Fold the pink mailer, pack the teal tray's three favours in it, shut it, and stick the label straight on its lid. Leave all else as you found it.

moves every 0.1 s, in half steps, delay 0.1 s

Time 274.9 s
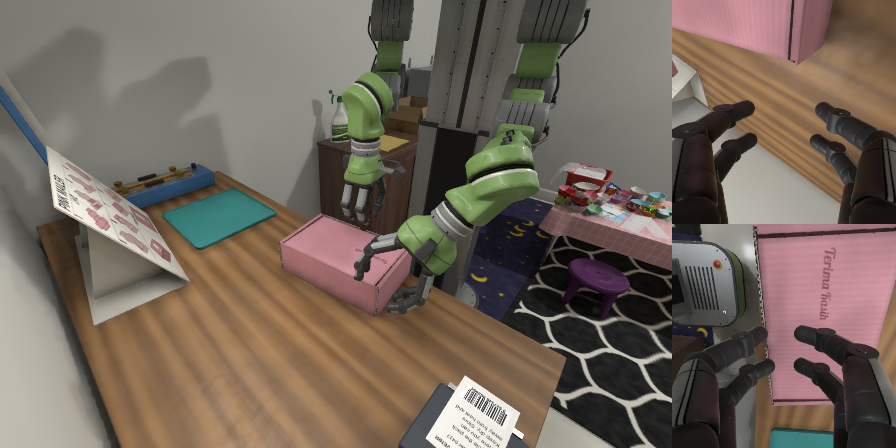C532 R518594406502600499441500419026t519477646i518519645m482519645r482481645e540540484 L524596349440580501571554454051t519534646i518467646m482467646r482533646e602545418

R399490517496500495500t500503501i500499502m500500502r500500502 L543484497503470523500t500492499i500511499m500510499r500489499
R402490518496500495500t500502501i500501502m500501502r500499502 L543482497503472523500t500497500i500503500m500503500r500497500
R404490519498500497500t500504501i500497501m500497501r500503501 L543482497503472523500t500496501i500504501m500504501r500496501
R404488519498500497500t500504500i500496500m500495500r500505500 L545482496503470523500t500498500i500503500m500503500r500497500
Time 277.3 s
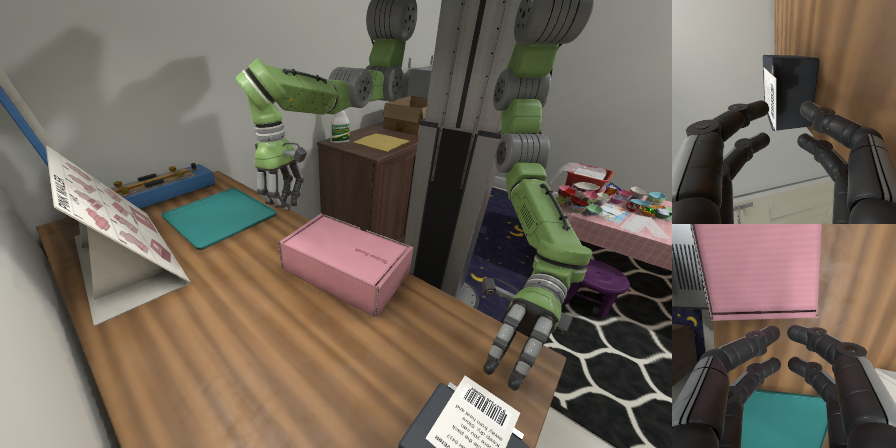C532 R474588412509600496442502419006t519489646i518511647m482511646r482489647e518535480 L568611320434526430518597519029t519523647i518477647m482478647r482523646e623569441

hold
hold
L501502504
L502504506
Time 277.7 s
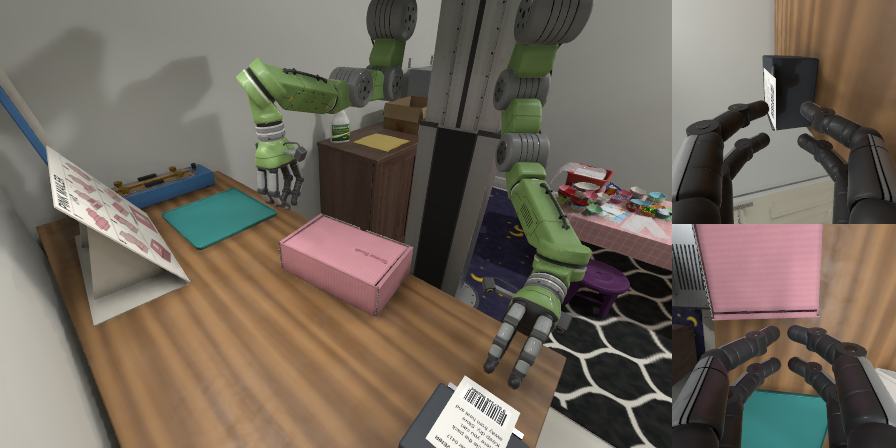C532 R474588412509600496442502419006t519489646i518511647m482511646r482489647e518535480 L568611321434526430518597519029t519523647i518477647m482478647r482523646e623569441

R502502506 L501504507
R502502506 L502502506
hold
hold
hold
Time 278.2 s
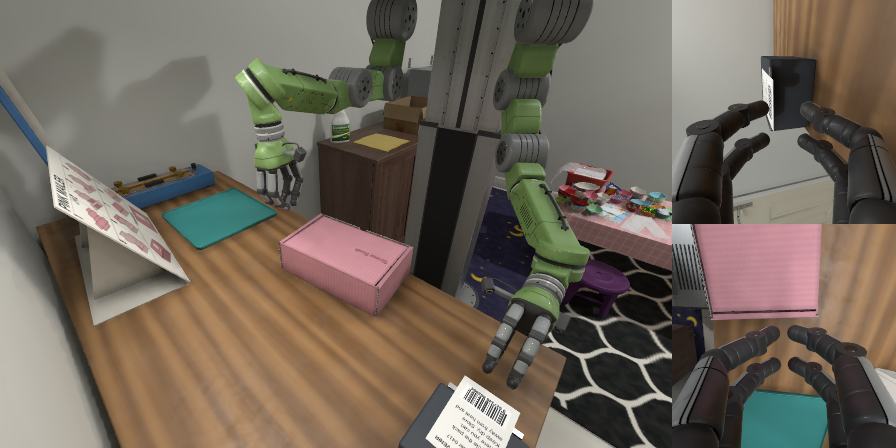C532 R474588412509599496442502419006t519489646i518511647m482511646r482489647e518535479 L568611321434526430518597519029t519523647i518477647m482478647r482523646e623569441

L489498493t500499500i500501500m500501500r500499500
L478496482t500495498i500507498m500507498r500494498
L474496477t500498500i500502500m500502500r500498500
L476498478t500499500i500502500m500502500r500498500
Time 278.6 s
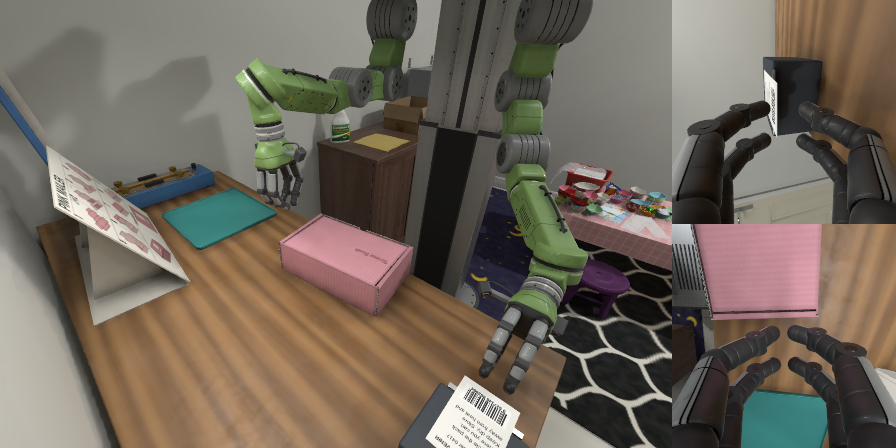C532 R474588412509600496442502419006t519489646i518511647m482511646r482489647e518535479 L564611318434526430518597518022t519520646i518481646m482481646r482519645e621569437

L477496480t500496499i500506498m500506498r500494498
L480496480t500497501i500502501m500502501r500497501
L481498482t500497499i500504499m500504499r500497499
L482496483t500501501i500499502m500498502r500502502
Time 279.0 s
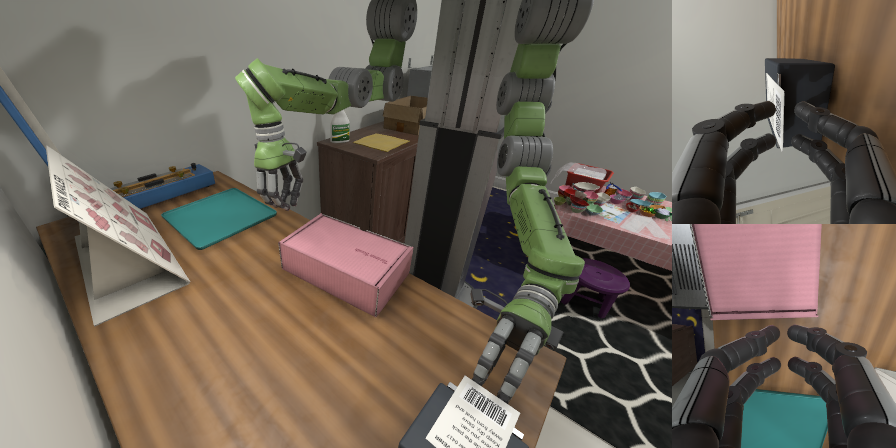C532 R474588412509600496442502419006t519489646i518511647m482511646r482489647e518535479 L560611313434525430518597518017t519517646i518484646m482484646r482516646e620568432

L489498493t500500501i500499501m500499501r500501501
Lt500500501
hold
Lt500497500i500503500m500503500r500497500
Lt500494500i500506500m500506500r500495500
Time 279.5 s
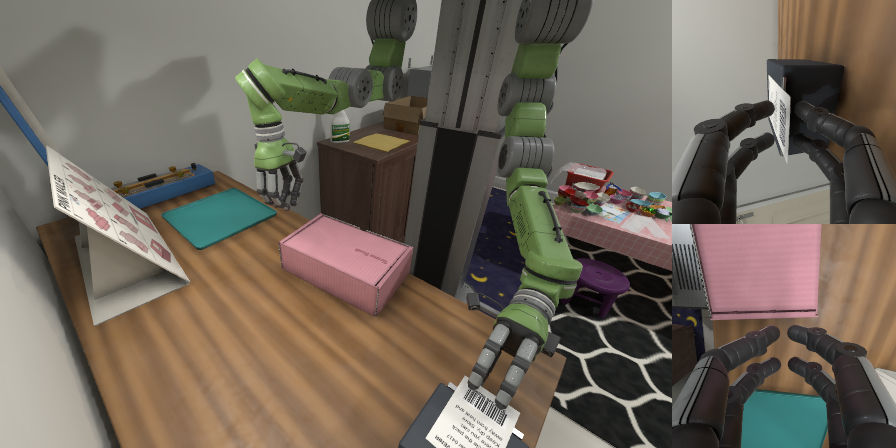C532 R474588412509600496442502419006t519489646i518511647m482511646r482489647e518535480 L557611311434526430518597519018t519517647i518483647m482483647r482518647e618567429

Lr500495500
Lt500494500i500506500m500506500r500495500
Lt500494500i500506500m500506500r500495500
Lt500494500i500506500m500506500r500495500
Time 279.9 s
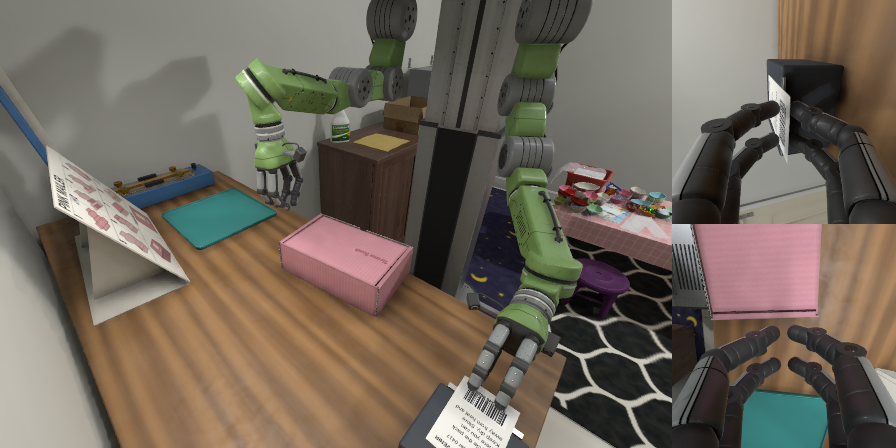C532 R474588412509600496442502419006t519489646i518511647m482511646r482489647e518535480 L557611311434526430518597519006t519511647i518489647m482488647r482513647e618567429

Lt500495500i500506500m500506500r500494500
Li500501500r500494500
Lt500494497i500509496m500508496r500493497
L502500503t500489494i500516491m500515491r500487492
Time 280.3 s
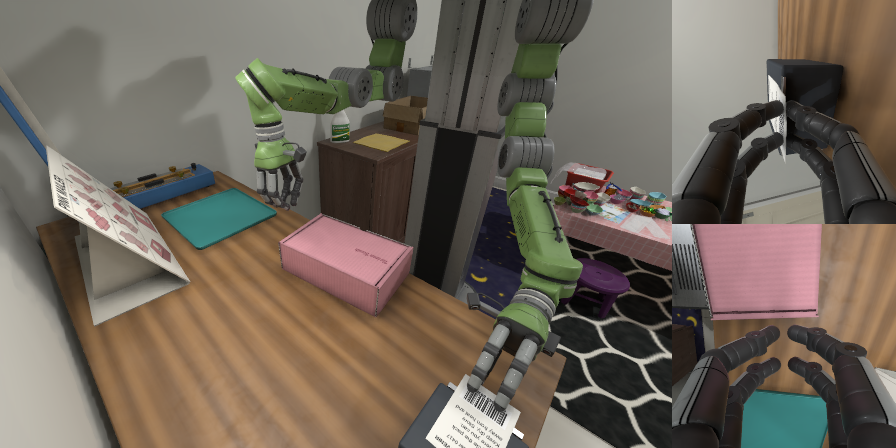C532 R474588412509600496442502419006t519489646i518511647m482511646r482489647e518535480 L558610311434526430518597519000t519507648i518492648m482493648r482507647e619567429

Lt500486492i500522488m500521488r500482489
Lm500520489r500483491
L509498511r500484492
L512496516503500500500i500520490
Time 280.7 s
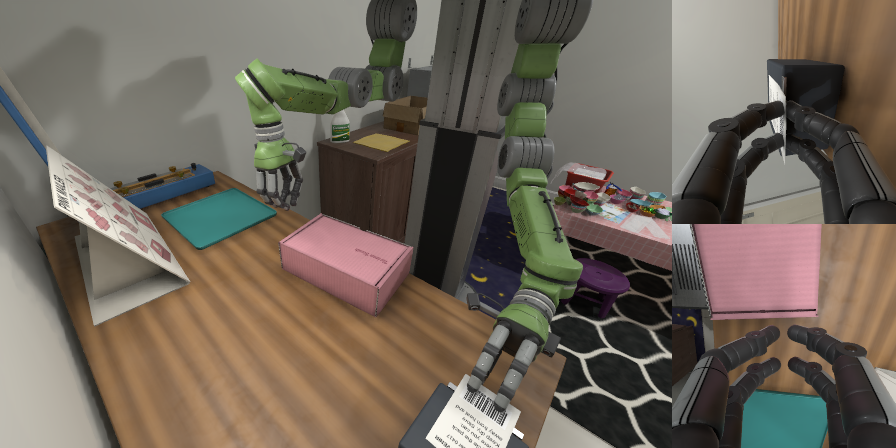C532 R473588412509599496442502419006t519489646i518511647m482511646r482489647e518535480 L557610311434526430518597518000t519505646i518494647m482494646r482506646e618567429

L520490522m500519490r500484491
L521476524502500499500
L518472524503500498500
L517472522505500496500
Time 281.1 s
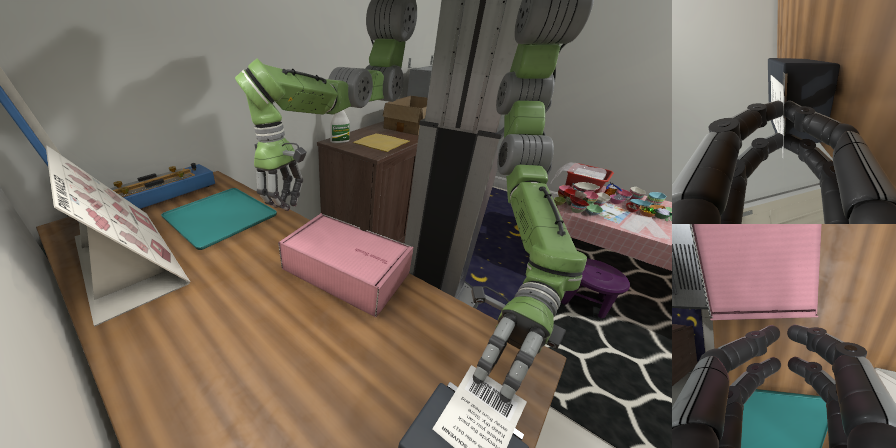C532 R474588412509600496442502419006t519489646i518511647m482511646r482489647e518535480 L561608314434527430518596520000t519505646i518494647m482494646r482505645e620567433

L517474522
L518476519503500498500
L513484513
L506494508
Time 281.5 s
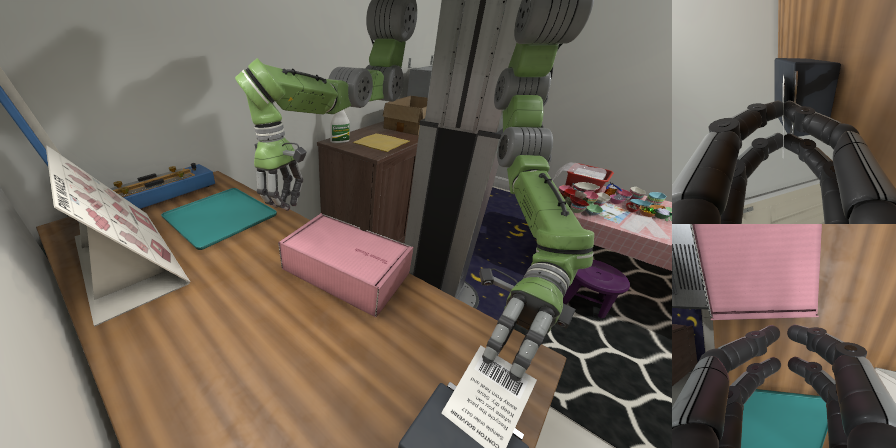C532 R474588412509599496442502419006t519489646i518511647m482511646r482489647e518535479 L564603317435531431521595523000t519505646i518494647m482494646r482505645e622564438

hold
hold
B499500500
B491500500
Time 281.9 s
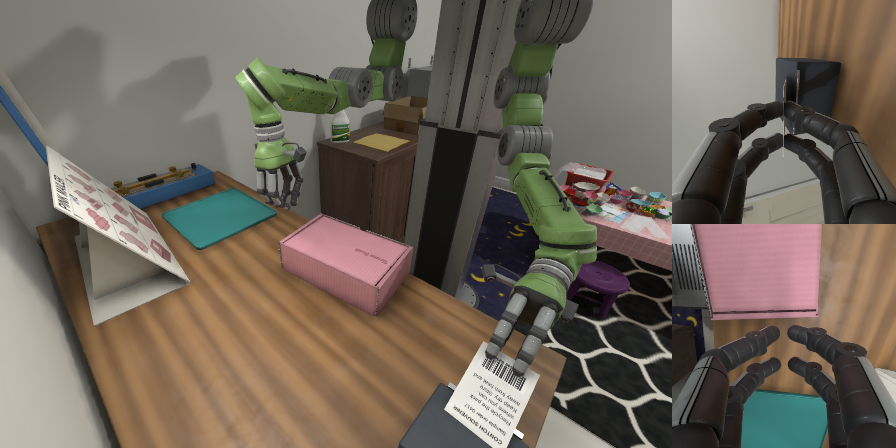C532 R474588412509600496442502419006t519489646i518511647m482511646r482489647e518535479 L565602318435531431521595523000t519505646i518494647m482494646r482505645e622563439

B479500500
B472500500
B477500500
hold
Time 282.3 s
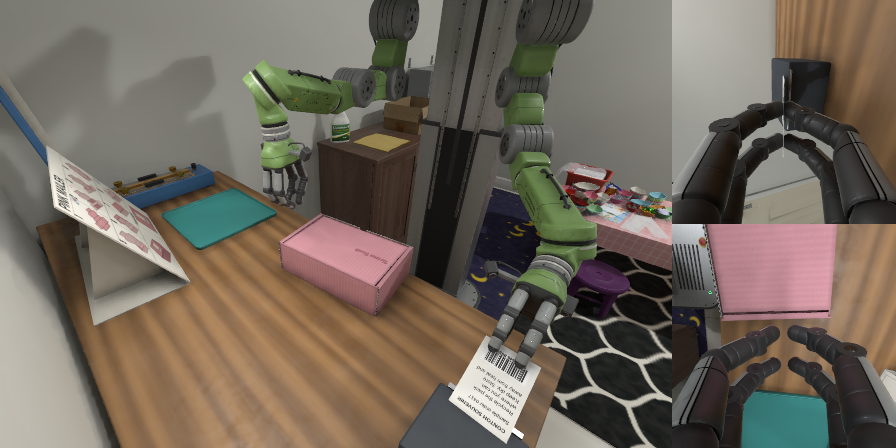C532 R478589417509599496442502419006t519489646i518511647m482511646r482489647e522535485 L569603323435531431521595523000t519505646i518494647m482494646r482505645e626563445

hold
Li500520489r500485493
hold
hold
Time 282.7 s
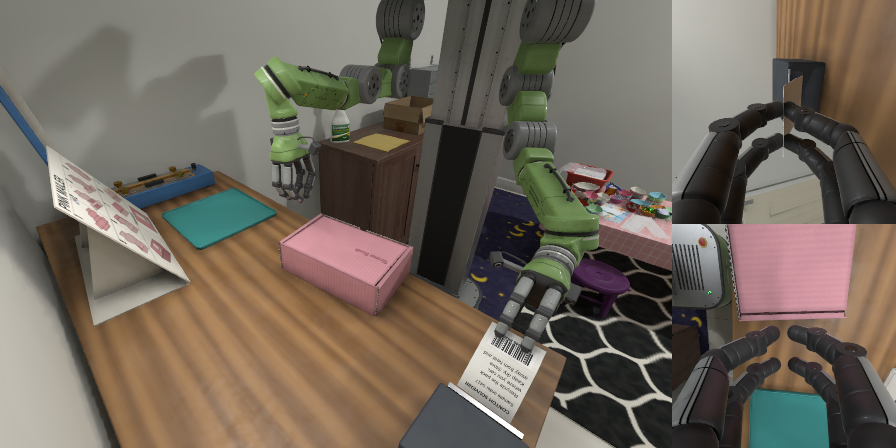C532 R480589419509599496442502419006t519489646i518511647m482511646r482489647e523535486 L571602325434531431521595523000t519505646i518494647m482494646r482505645e628563446

hold
hold
hold
hold
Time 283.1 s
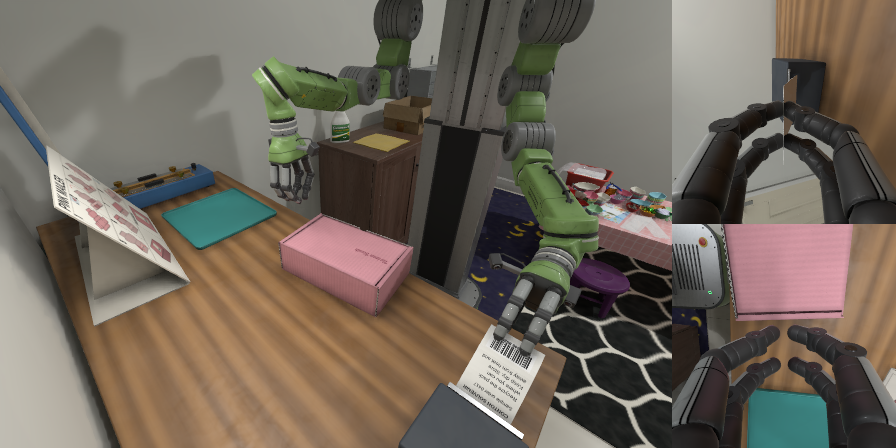C532 R480588420509600495442501419006t519489646i518511647m482511646r482489647e524535487 L571601326434531431521595523000t519505646i518494647m482495646r482506646e628563446

hold
R480502470 L471480508502498499500
R464496450496500501500 L444454519502496499500
R473492465 L430444524500496497500
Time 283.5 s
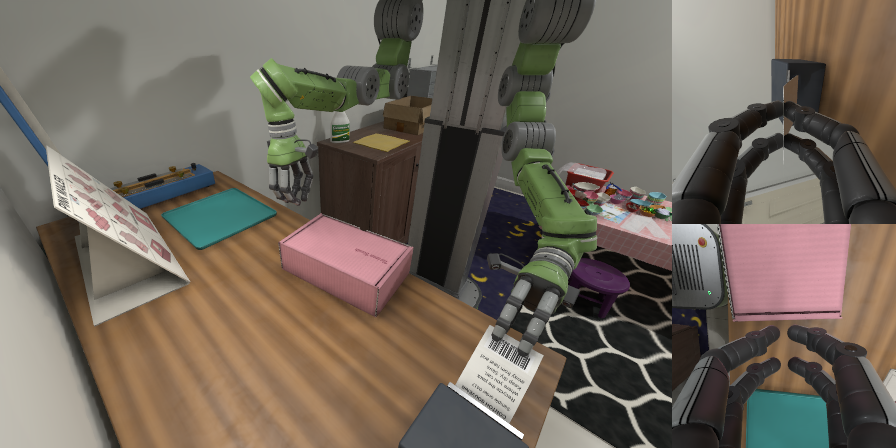C532 R478589416509599496442502419006t519489646i518511647m482511646r482488647e522534484 L568601326435532431521595524000t519505646i518494647m482495646r482506646e627563447

R494496495 L430448524502496496500
R505498506 L430448524
L432452527502496499500
L435462537503496498500
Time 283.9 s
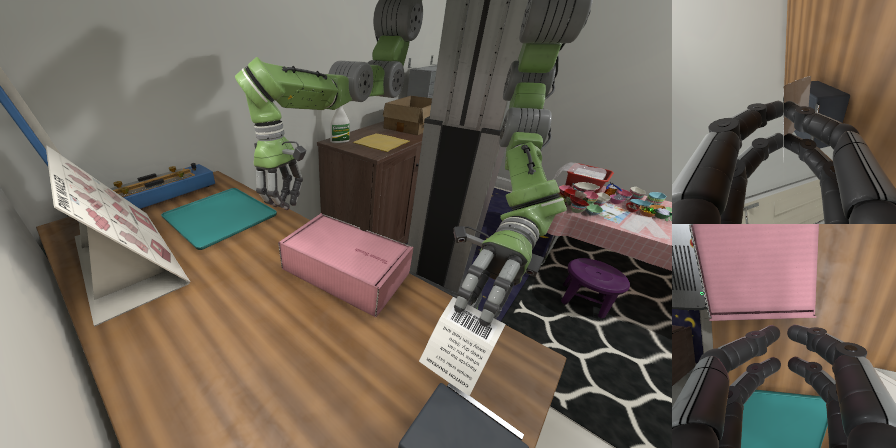C532 R473588411509599494442501419006t519489646i518511647m482511646r482488647e518531480 L553589330438534429522594525000t519505646i518494647m482495646r482506646e624555449

Re478492472 L435472550503496498500e469462483
L438484563e472488494
L439490575502498499500e476508498
Re478490472 L441496581502496499500e477524500
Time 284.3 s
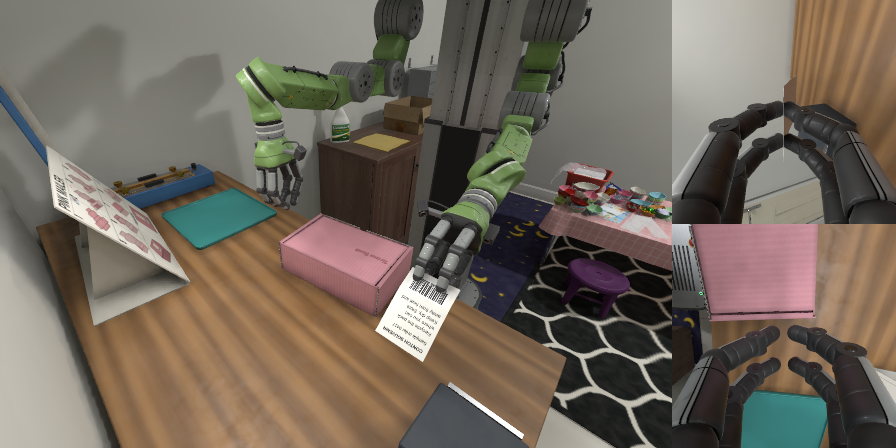C532 R474588411509599494442500419006t519489646i518511647m482511646r482488647e518532480 L539582339440536428523593528000t519505646i518494647m482495646r482506646e622547452

L441494581502496499500
L443496580502496499500
L443498580502496499500
L449500580502496499500
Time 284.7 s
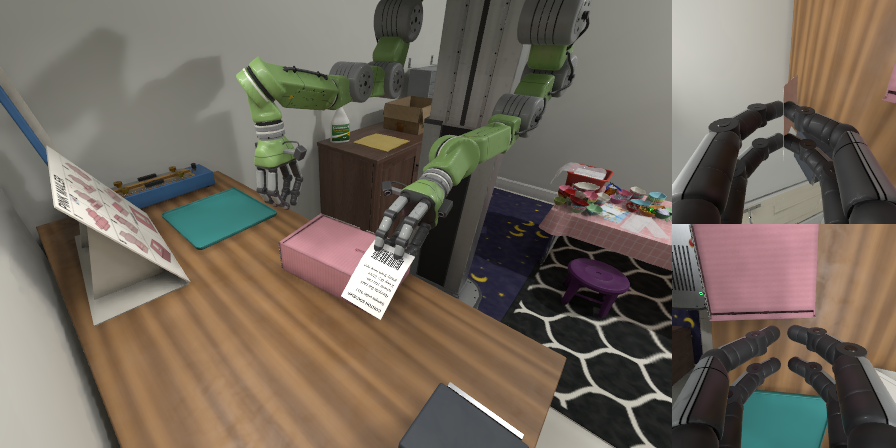C532 R474588411509599494442500419006t519489646i518511647m482511646r482488647e518532480 L526581356443538427524593529000t519505646i518494647m482495646r482506646e622550457

L454500581
L464504581503498500500
L474508581
L480510582502498499500
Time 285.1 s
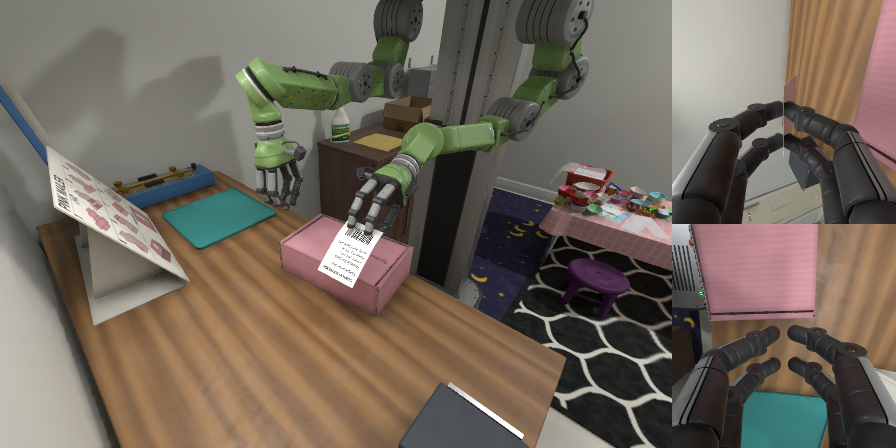C532 R473588411509599494442500419006t519489646i518511647m482511646r482488647e518532480 L516581373445539426523592531000t519505646i518494647m482495646r482506646e621553460

L481510580
L481508580502498499500
L480510582
L480510582
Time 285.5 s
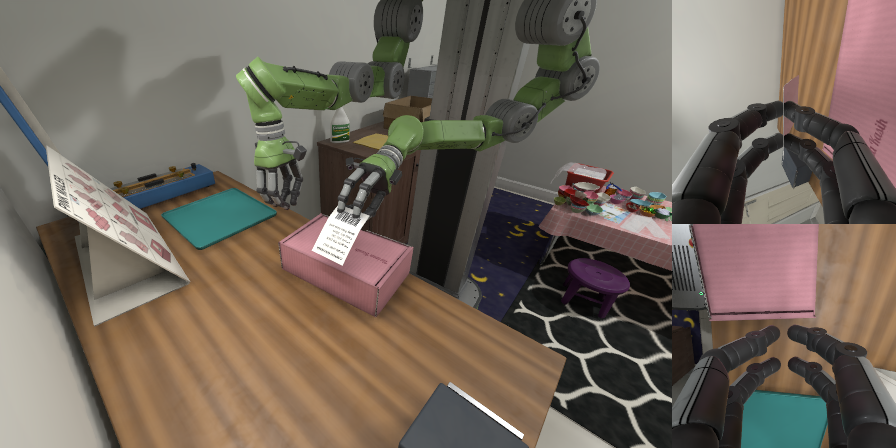C532 R474588411509599494442500419006t519489646i518511647m482511646r482488647e518532480 L512582389446540426524592532000t519505646i518494647m482495646r482506646e622554463

L482508575502498499500
L490506549
hold
hold
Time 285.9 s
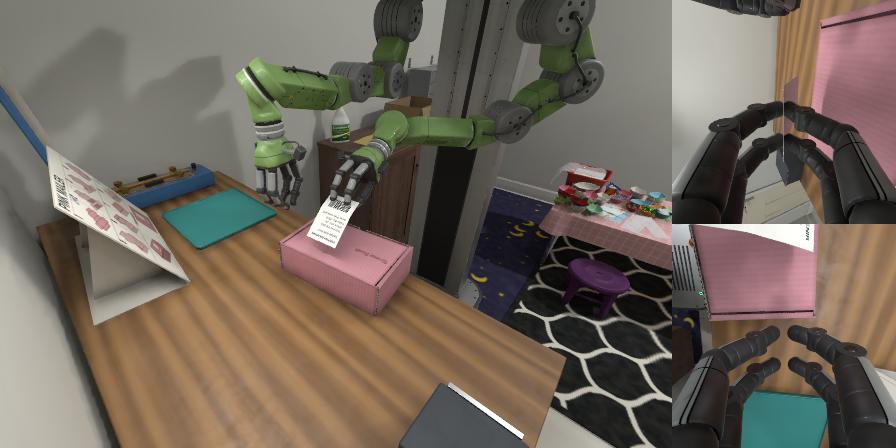C532 R473588411509599494442500419006t519489646i518511647m482511646r482488647e518532480 L508583404447541425524591533000t519505646i518494647m482495646r482506646e620555464

hold
L505502504t500488494i500521488m500519489r500485493
hold
R508500507 L506502505
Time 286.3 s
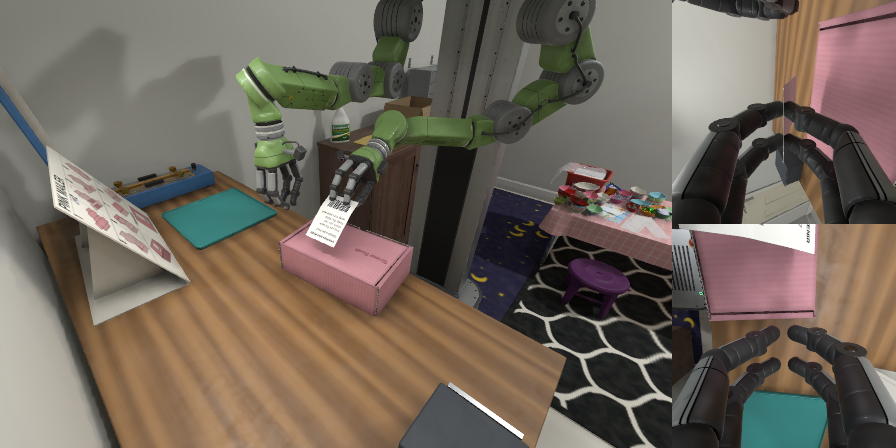C532 R474588411509599494442500419006t519489646i518511647m482511646r482488647e518532480 L508583404448541425524591533000t519505646i518494647m482495646r482506646e620555464

hold
hold
hold
L509520508e477492493
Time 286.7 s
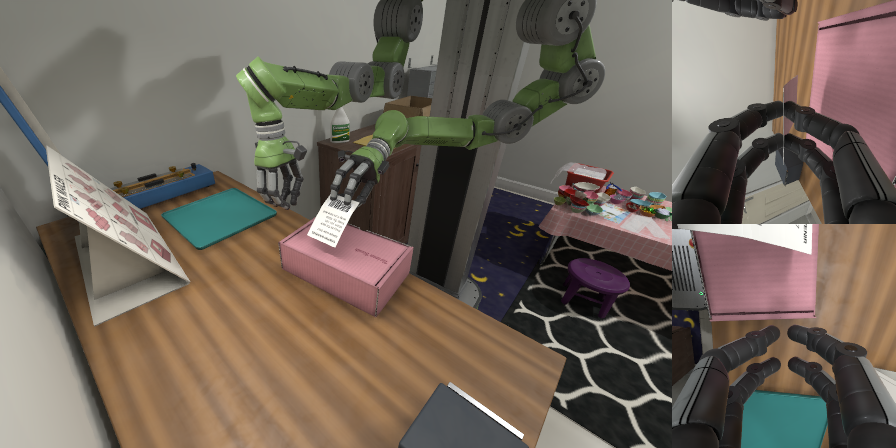C532 R474588411509599494442500419006t519489646i518511647m482511646r482488647e518532480 L508583404447541425524591533000t519505646i518494646m482495646r482506646e621555464

Re478482472 L511538511502502499500e481500495
L512546516
R511504504 L511546514503500500500
R527504486502500503500 L510536513
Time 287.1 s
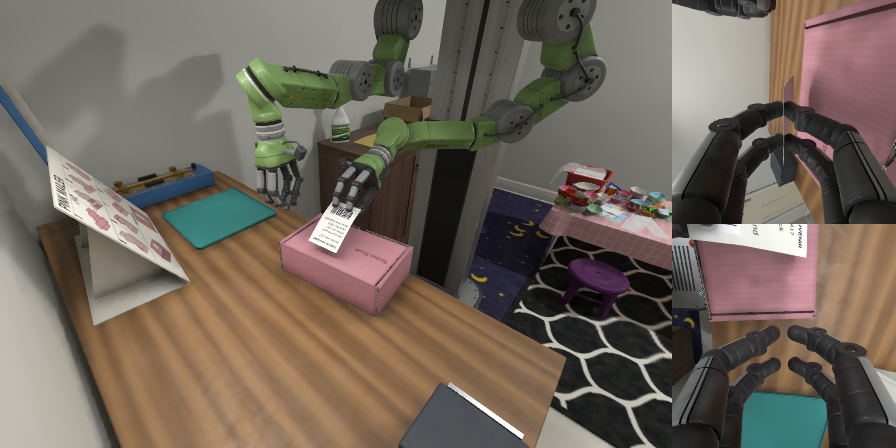C532 R474588411509599494442500419006t519489646i518511647m482511646r482488647e518531480 L509590405447542426525591534000t519505646i518494646m482495646r482506646e622556464

R548510468505500506500 L510528513
R560510456506500508500 L510522513
R560510453505500509500 L510522513502500499500
R558508457503500510500 L510522513
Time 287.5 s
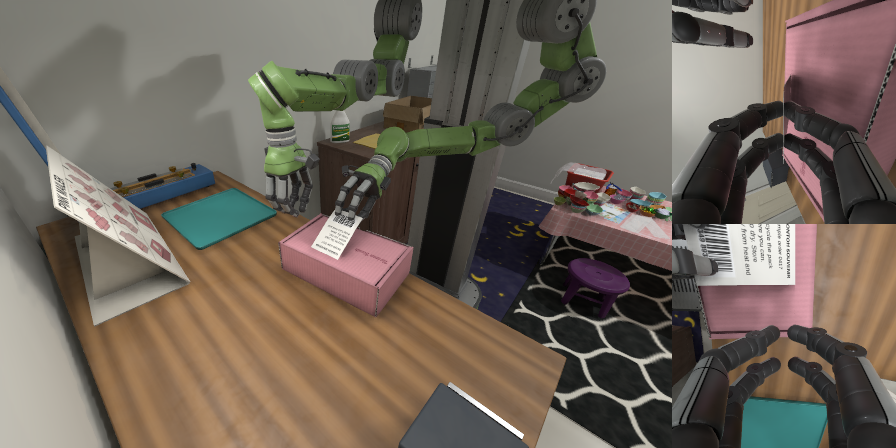C532 R481589404506600497442501419006t519489646i518511647m482511646r482488647e522530475 L511596407447542426524591535000t519505646i518494646m482495646r482506646e623557465

R556510464503500508500 L510522513503500498500
R552518475501500504500 L508522514505500496500
R550528486 L507520512506500495500
R549536495 L506514511
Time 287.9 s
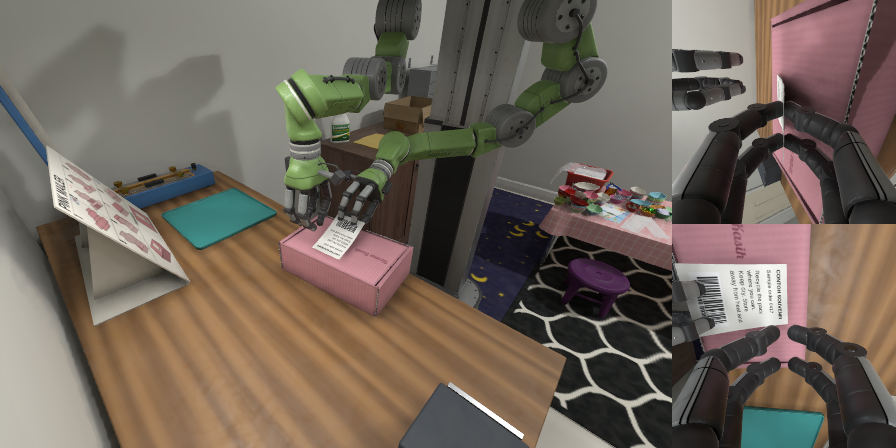C532 R491592394500600501442501419006t519489646i518511647m482511646r482488647e527529468 L512600409448545427526589537000t519505646i518494646m482495646r482506646e623558465

R543536500
R534536504500500500500
R523534510 L502500503
R514534515
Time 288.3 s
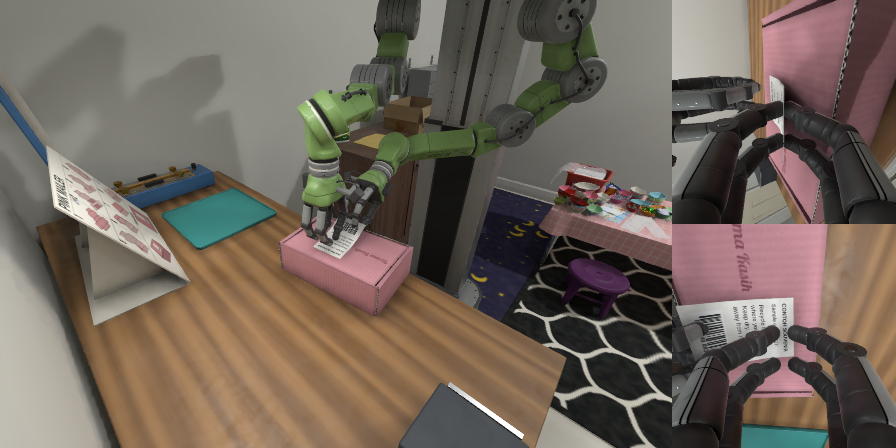C532 R499600392500600501442500419006t519489646i518511647m482511646r482488647e531532467 L513602410449547428527588538000t519505646i518494646m482495646r482506646e624558465

R509530515
R505520514
hold
hold
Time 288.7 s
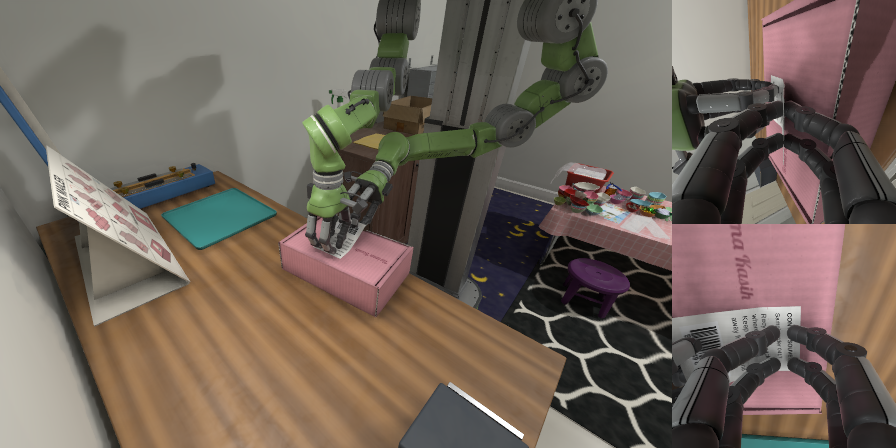C532 R500605393500600500442500419006t519489646i518511646m482511646r482488647e532535468 L513602410449547428527588538000t519505646i518494646m482495646r482506646e623558465

R506504511m500501501
hold
Ri500500501
hold
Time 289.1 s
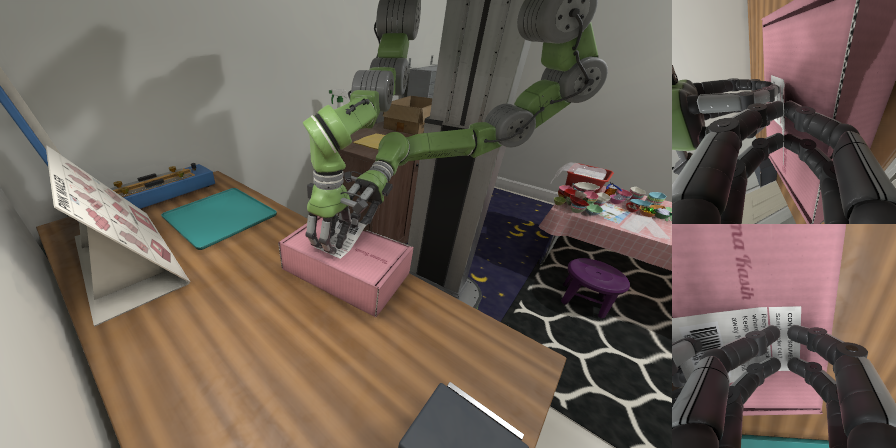C532 R501606393500600500442500419006t519489646i518511646m482511646r482489646e532536468 L513602410449547428527588538000t519505646i518494646m482495646r482506646e623558465

hold
L500500503
Rm500501501
Ri500500501
Rm500501501
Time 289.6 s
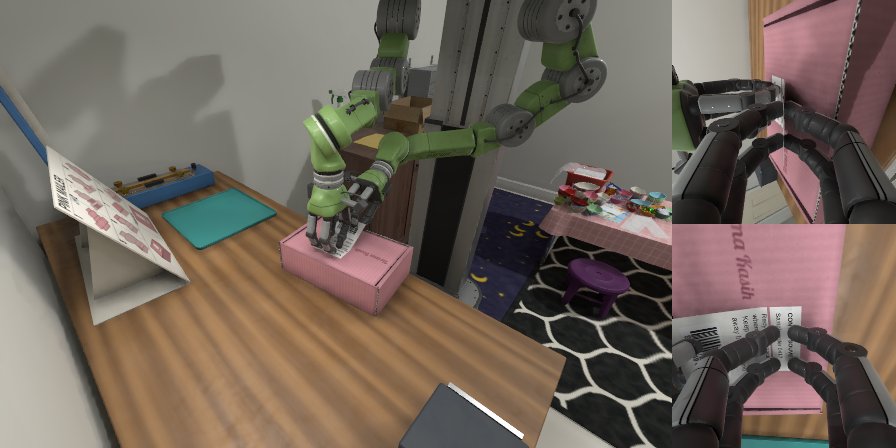C532 R501605393500600500442500419006t519489646i518511646m482511646r482488647e532536469 L513601410449547428527588538000t519505646i518494646m482495646r482506646e623558465

hold
hold
Ri500500501
R505502509
Rm500502501
Ri500500501
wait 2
Rm500502501
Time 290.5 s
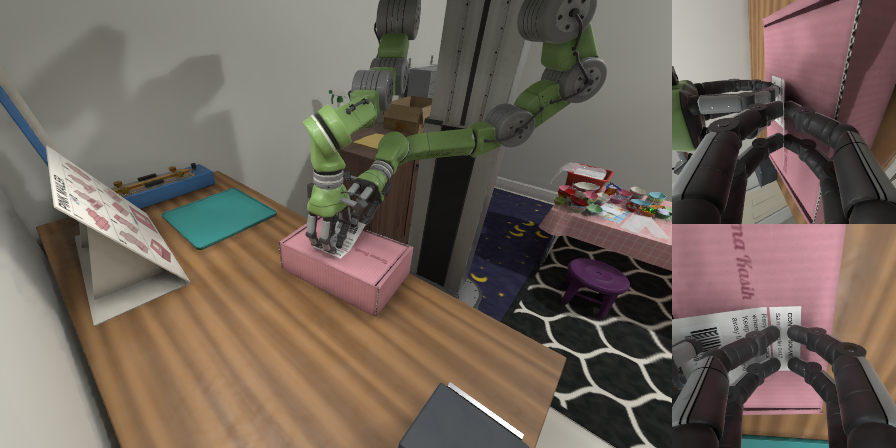C532 R501605393500600500442500419006t519489646i518511647m482511647r482488647e532536468 L513601410449547428527588538000t519505646i518494646m482495646r482506646e623558465

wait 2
Lt500494497i500511495m500510495r500493497
Lt500501500i500501500m500501500r500499500
Li500499500m500499500r500501500
Lt500501500i500498500m500498500r500502500
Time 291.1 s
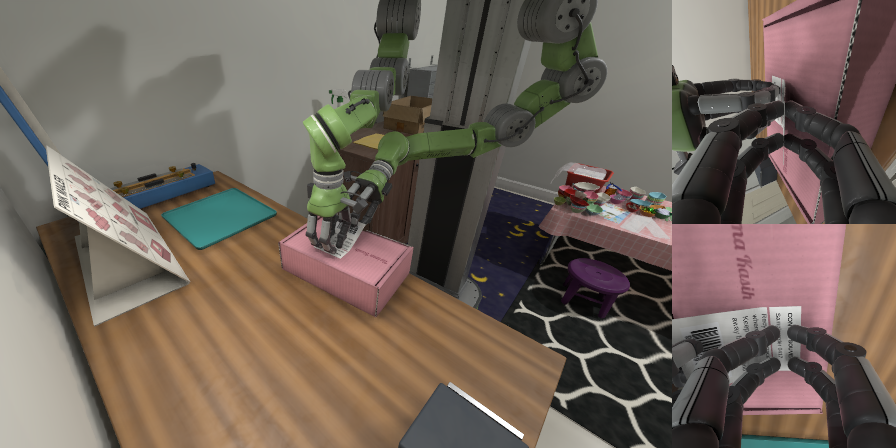C532 R501605393500600500442500419006t519489646i518511647m482511647r482488647e532535468 L513601410449547428527588538000t519506646i518493647m482494646r482506646e623558465

Lt500502500i500498500m500498500r500502500
Ri500501501 Lt500503500i500497500m500497500r500503500
R505504509 Lt500506500i500496500m500496500r500506501
Lt500506500m500496500r500507501
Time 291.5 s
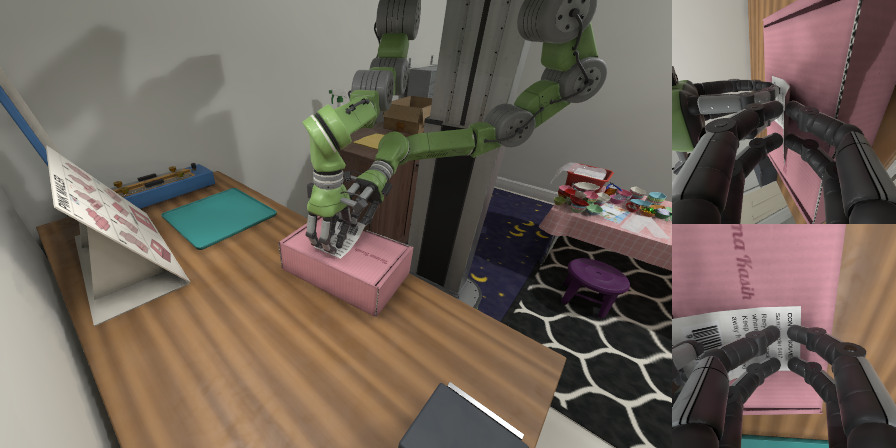C532 R501605393500600500442500419006t519489646i518511647m482511647r482488647e532535468 L513602410449547428527588538002t519509646i518491647m482491646r482509646e623558465

R505502509 Lt500505500r500507501
Lm500498500
Lt500506499i500494500m500494500r500509500
Lr500509500
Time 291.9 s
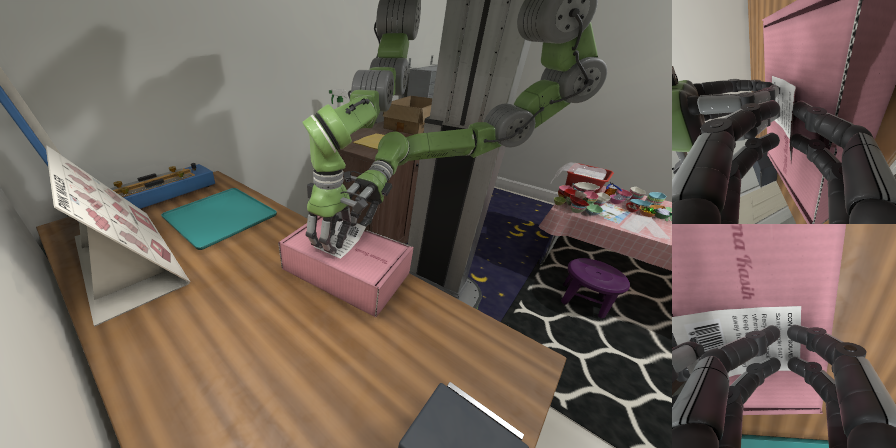C532 R501605393500600500442500419006t519489646i518511647m482511647r482488647e532535468 L512602410449547428527588538011t519515647i518488647m482488646r482515646e623558465

Lt500505499
Lt500502500i500498500
L505504509503500498500t500497499i500507498m500506498r500497499
L512504519508500494500t500490497i500515494m500514495r500488496
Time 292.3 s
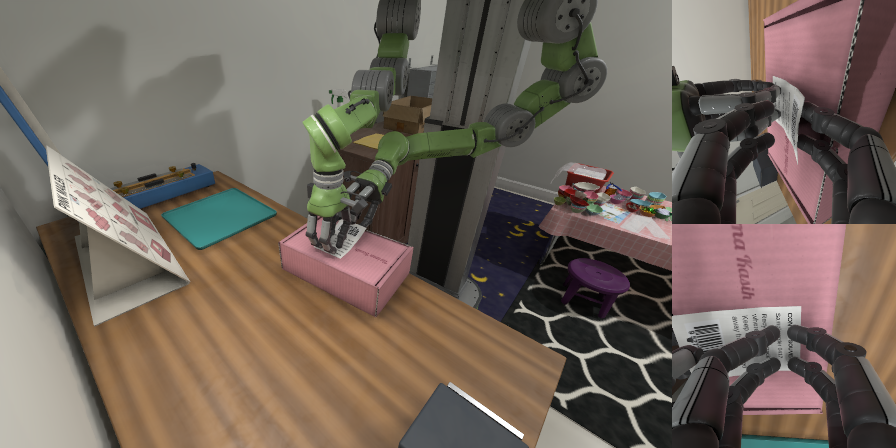C532 R501605393500600500442500419005t519489646i518510646m482511646r482488647e532535468 L513601410449548428528588539021t519521646i518484647m482484646r482519646e623558465

Rm500503501 L517502525512502493500t500485495i500521491m500520492r500481493
Ri500505502m500505502 L518498529512502493500
R501498504m500506502r500502500 L521496534514500489500t500493498i500507498m500507498r500491497
R500496503i500507503r500503500 L525494542519500488500t500497500i500500502m500501501r500497499
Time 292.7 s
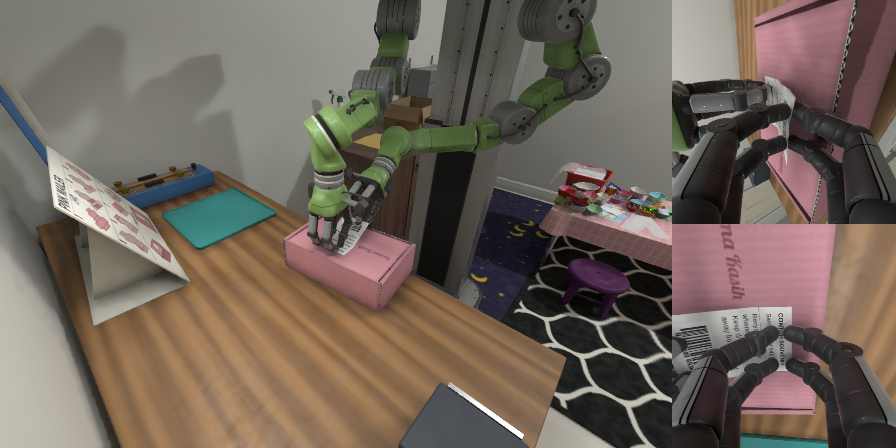C532 R501606394500600502442502418004t519488646i518508646m482510646r482486647e532535468 L515602414451555432532583545000t519512644i518498641m482497642r482510644e625556465

R501494504 L526500540520500487500t500499500i500500501m500501500r500499500
R505498509i500502500m500501500 L523512536519500485500t500501500i500501499m500500499r500501500
R505504509i500500499m500498499 L519526531517500487500t500500499i500502498m500502499r500499500
Ri500498499 L516538523517500489500
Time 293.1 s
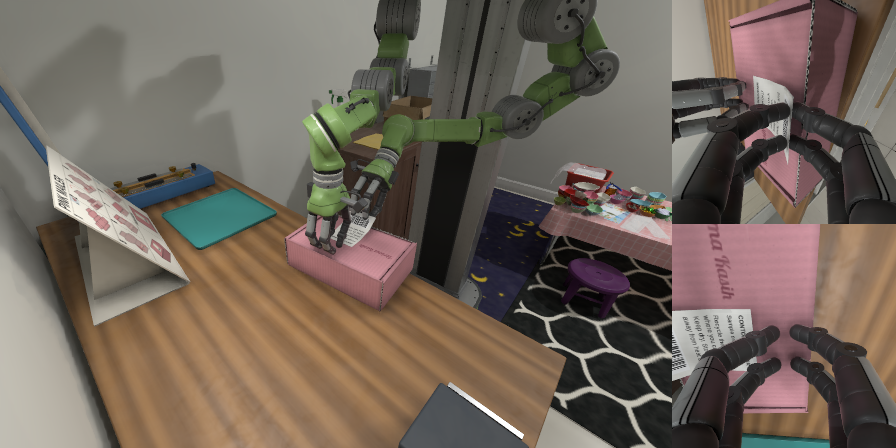C532 R501605393500600501442500419008t519489646i518513648m482514647r482489647e532535469 L520603421457568441540573555000t519512645i518498642m482496642r482511644e627553465

R505504509 L511544514515500491500
R505504509r500499500 L505546506511500491500r500498499
R505506509i500499500m500499500 L504546505508500494500t500497499m500503499r500496498
L504544505t500499500i500494505m500496504r500497499
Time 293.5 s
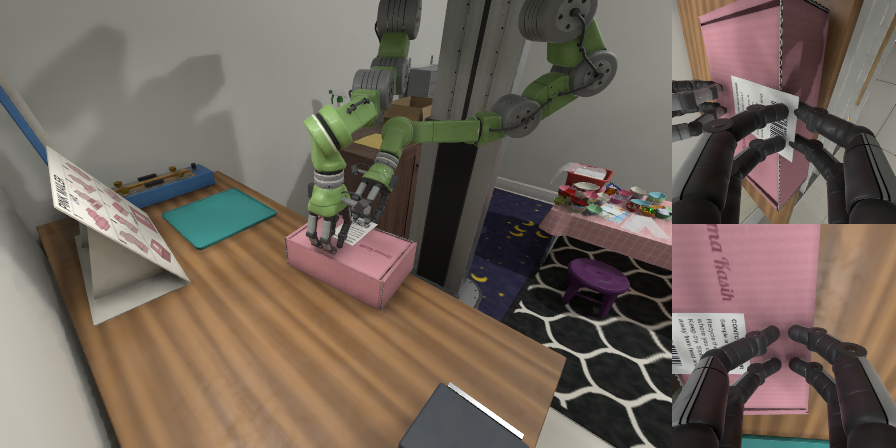C532 R501605393500600500442500419007t519489646i518512647m482512647r482489647e532535468 L521608423461575446543567561003t519514645i518495640m482494641r482512646e625552465

R501508507 Lt500497499i500499503m500501502r500494498
R499510508i500499499
R499510508i500499500 Li500500503
R500512510
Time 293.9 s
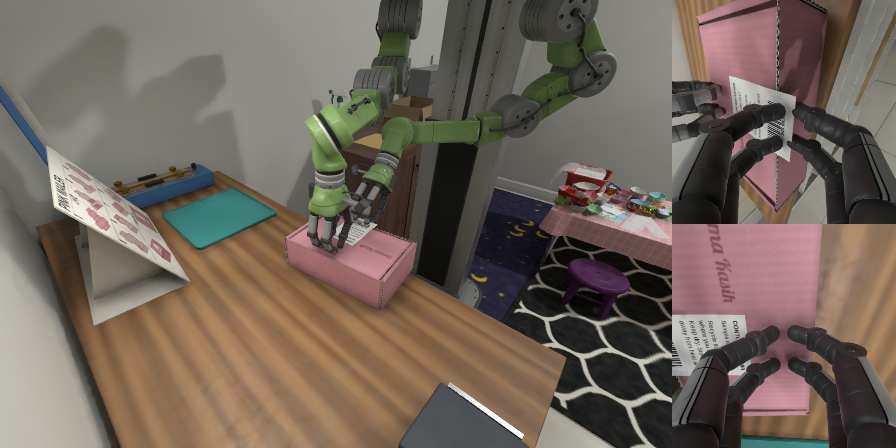C532 R501605393500600500442500419006t519489646i518511646m482511646r482488647e532535468 L522608423461575446543567561004t519513645i518493641m482492642r482510646e625552465

hold
Rr500501500
R501510512t500497500i500503500m500504500r500498500
R503510513i500504501m500504501r500497500
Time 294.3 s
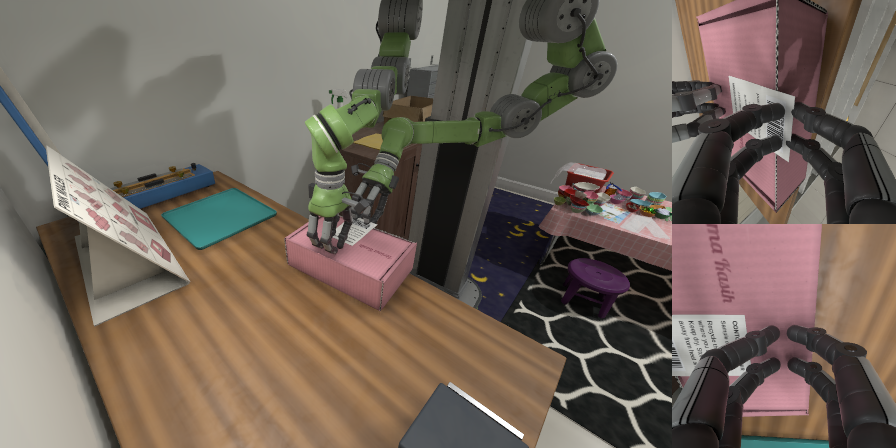C532 R501605393499600500442499419006t519489646i518511646m482511646r482488647e532535468 L522609423460575446543567561004t519513645i518493641m482491642r482510646e625552465

R504510515t500495500i500507501m500507501r500494500
R504510515i500507501m500507501r500494500
R504508515t500495500i500509501m500509501r500495500
R504508515i500508501m500508501
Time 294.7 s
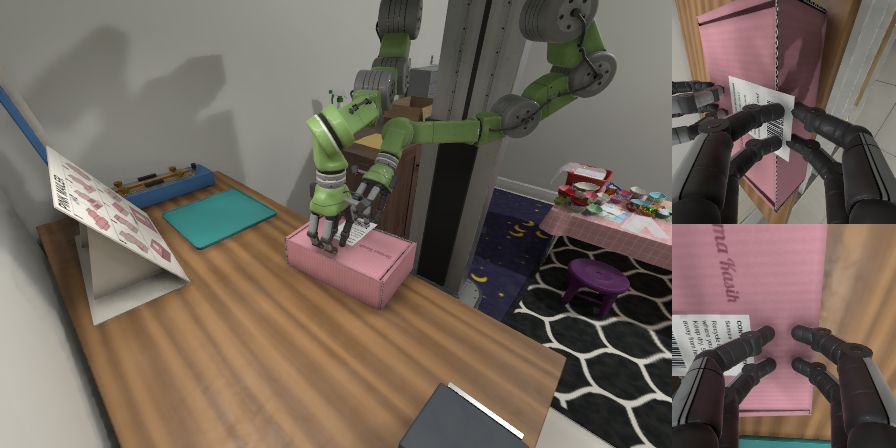C532 R502605394499600500442499419016t519484646i518516646m482516646r482483646e532536469 L522609423460575446543567561004t519513645i518493641m482491642r482510646e625552465

R503508513t500495500i500510501m500510501r500496500
R503508513i500509501m500509501
R503510513t500495500i500511501m500511501r500495500
R503510513m500510501
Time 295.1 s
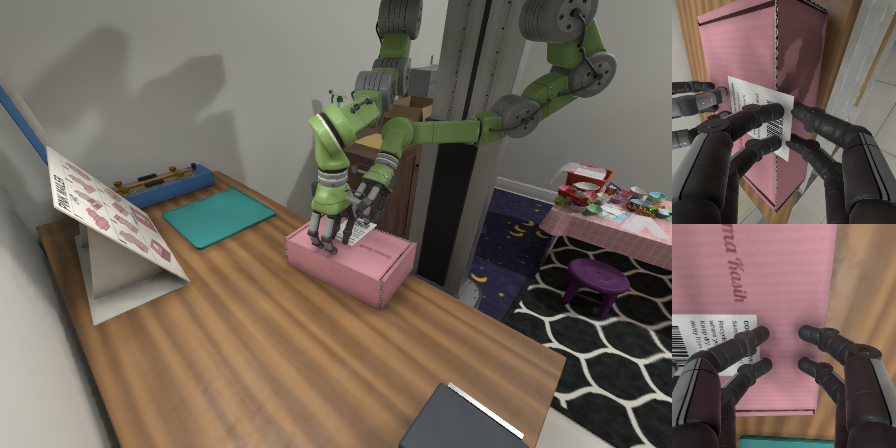C532 R503605395499600500442499418029t519478646i518523646m482523646r482478646e533537470 L521609423460575446543567561004t519512645i518492641m482490642r482510646e625552465

R503508513t500495500i500511501m500511501r500495500
R501508512t500495501i500510501m500510501r500496500
R501510512t500495501i500511501m500511501r500493501
R501510512t500497500r500494500
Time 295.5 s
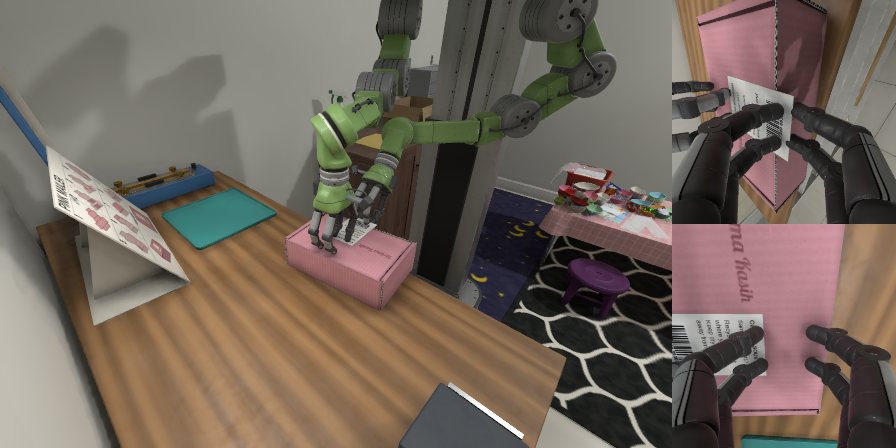C532 R503605396499600500442500419041t519473647i518530646m482530646r482474646e533537471 L522609423460575446543567561004t519512645i518492641m482490642r482510645e625552465

R501510512t500494500i500510501m500510501r500492501
R501510512t500494499m500508500r500492500
R501510512t500495500i500510500m500509500r500491500
R503510513r500492500
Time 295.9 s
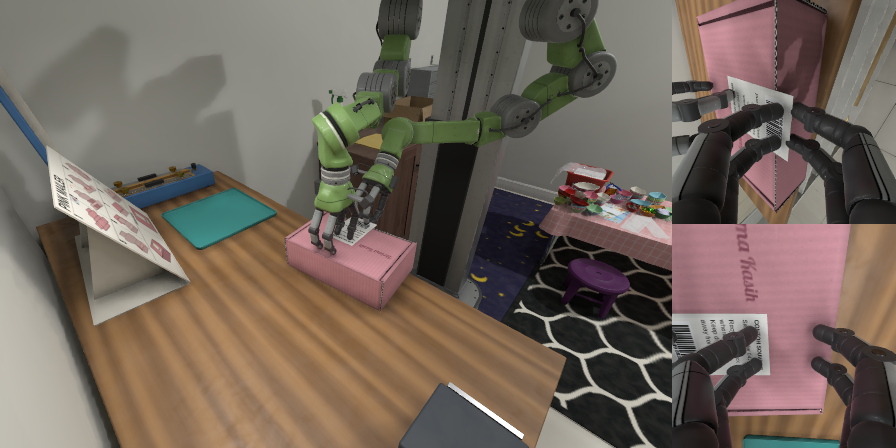C532 R504605397499600500442499419054t519466646i518537646m482538646r482466646e534538473 L522609423460575446543567561004t519512645i518492642m482490643r482510645e625552465

R503510513t500496500i500510500m500507500r500491500
R503510510t500497500
R503510510t500495500i500508500m500506500r500492500
R501510512
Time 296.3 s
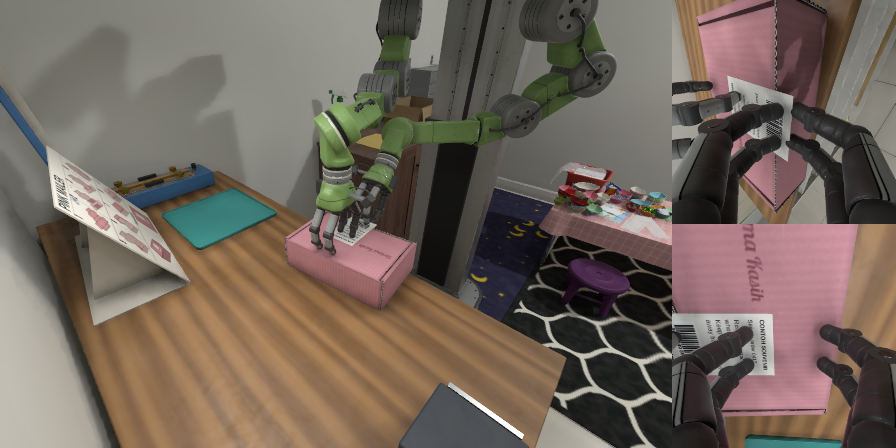C532 R505605398499600500442499419064t519463646i518543646m482543646r482459646e534539474 L522609423460575446543567561004t519512645i518492642m482490643r482510645e625552465

R501510512t500495500i500508500m500506500r500493499
R503510510i500506501r500495500
R503510510t500495500i500507501m500506501r500495500
R503510510r500501501 L503540500
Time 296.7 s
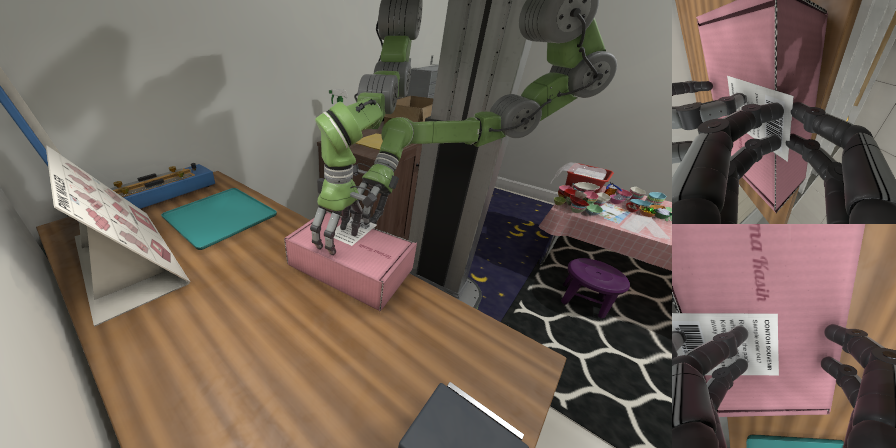C532 R506605399499600500442499418074t519458647i518547646m482547646r482452646e535539475 L522609423460575446543567561004t519512645i518492642m482490643r482509645e625552465

R503510510t500495500i500507500m500505500r500500501
R503510510i500506500r500501500
R503512510t500495500i500507500m500505500r500497500
R501510512m500501500
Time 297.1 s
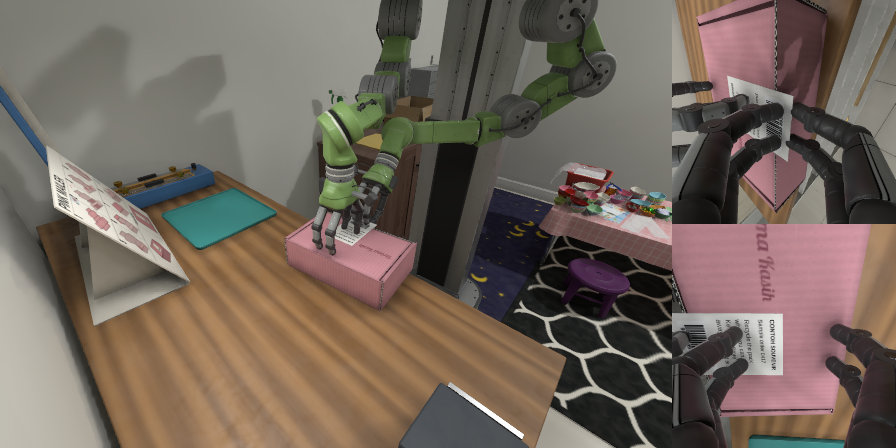C532 R506605400499600500442499419084t519453647i518553646m482552646r482453646e536540476 L522609423460575446543567561004t519512645i518492642m482490643r482509645e625552465

R501510512i500504500m500499500r500495500
Ri500502500r500496500
Ri500501500m500497500r500496500
Ri500499500m500497500
Ri500498500r500497500
